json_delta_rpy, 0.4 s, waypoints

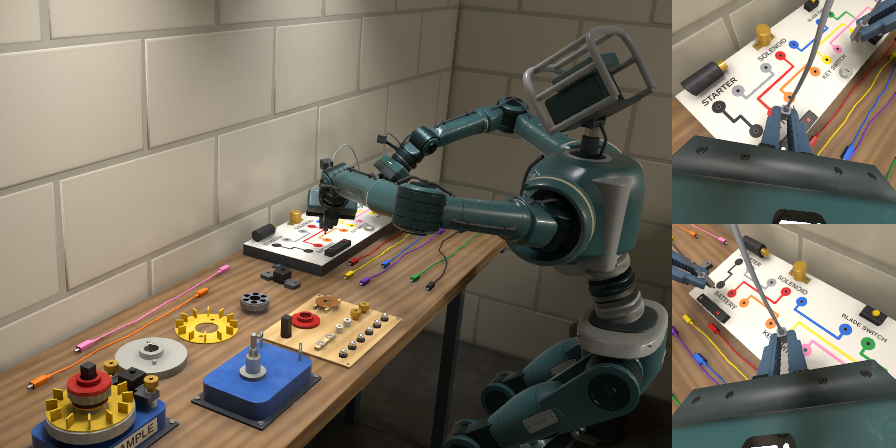R 559 -3 927, 49 52 -70, 76 -65 5, 11. L 556 203 916, 41 -56 -72, -84 -54 -6, 11. Base. Camera -251 1676 1523, 44 -83 -34, -87 -49 6

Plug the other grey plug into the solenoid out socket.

{"right": {"position": {"x": 53.3, "y": 87.2, "z": -4.8}, "rotation": {"roll": 6.1, "pitch": 0.2, "yaw": -9.2}, "grip": 0.00}, "left": {"position": {"x": 53.2, "y": 8.2, "z": -2.5}, "rotation": {"roll": -5.7, "pitch": -0.5, "yaw": 6.9}, "grip": 0.00}, "base": {"forward": -0.6, "left": -0.1, "turn_left": 0.0}}
